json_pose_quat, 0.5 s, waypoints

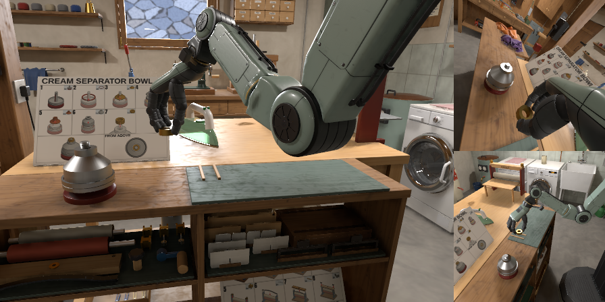R 680 18 1027, -1 -1 -100, 90 43 -1, 36, tips 28 35 149, 30 88 150, 6 92 150, -16 93 146. Camera -19 345 1199, 77 -56 -30, -58 -81 2
{"arm": {"position": [0.680, 0.018, 1.027], "rotation": [0.001, -0.535, -0.845, 0.004], "gripper": 0.036, "thumb": [0.028, 0.035, 0.149], "index": [0.030, 0.088, 0.150], "middle": [0.006, 0.092, 0.150], "ring": [-0.016, 0.093, 0.146]}}

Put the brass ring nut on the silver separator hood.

{"arm": {"position": [0.737, 0.152, 1.032], "rotation": [0.000, -0.450, -0.893, -0.002], "gripper": 0.021, "thumb": [0.029, 0.046, 0.147], "index": [0.029, 0.078, 0.149]}}
